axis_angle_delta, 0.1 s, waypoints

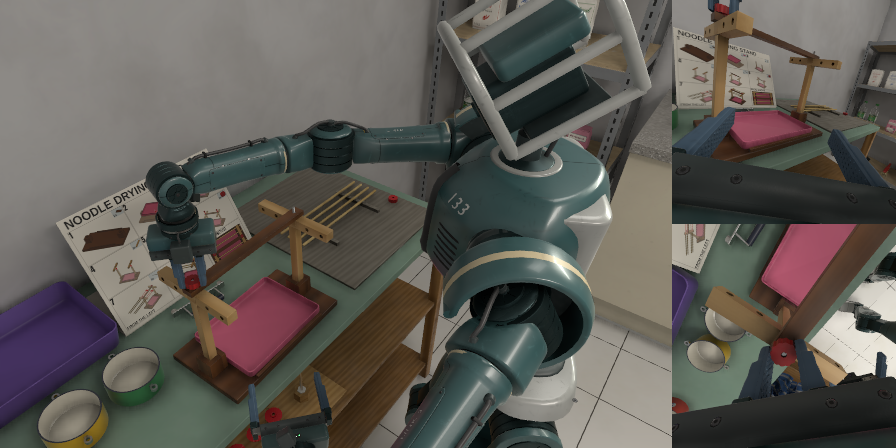R 577 51 276, 0 0 -100, -94 -34 0, 27. L 387 146 123, 38 -92 12, -92 -39 -3, 110. Base. Camera 194 700 932, 13 -79 -60, -99 -16 -1

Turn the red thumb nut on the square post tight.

right position: 0.1 0.0 0.0; rotation: 0.08 -0.26 -0.96 1.2; gripper: 0.0
left position: 0.0 0.0 0.0; rotation: 0.73 -0.68 0.02 0.7
base: 0.0 0.0 0.0
